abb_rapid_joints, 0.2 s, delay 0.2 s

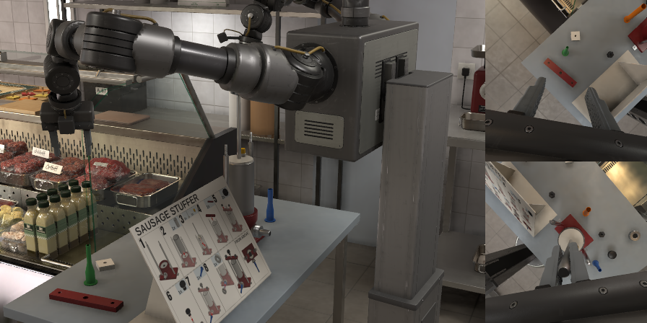R joints 115 32 -93 125 -69 14 -58, 453 -119 471, 13 29 -95, 91 -41 0, 12. L joints 121 60 -122 98 -61 19 -99, 555 415 411, 24 -29 -93, -76 -65 0, 60. Torso joints 933. Base. Camera -587 1459 842, 52 -80 -29, -84 -54 0
T_ROB_R: MoveAbsJ [115.1,32.4,-93.3,125.2,-69.0,14.1,-57.5], vmax, fine, tool0;
T_ROB_R: g_MoveTo 11.7;
T_ROB_L: MoveAbsJ [121.2,60.3,-122.4,97.9,-60.8,18.9,-99.2], vmax, fine, tool0;
T_ROB_L: g_MoveTo 59.6;
Set_torso [933.3];
Set_base [0.0,0.0,0.0];

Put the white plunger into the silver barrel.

T_ROB_R: MoveAbsJ [112.7,32.7,-94.0,126.3,-68.3,10.5,-57.7], vmax, fine, tool0;
T_ROB_R: g_MoveTo 0.0;
T_ROB_L: MoveAbsJ [121.1,60.3,-122.4,97.9,-60.8,18.9,-99.2], vmax, fine, tool0;
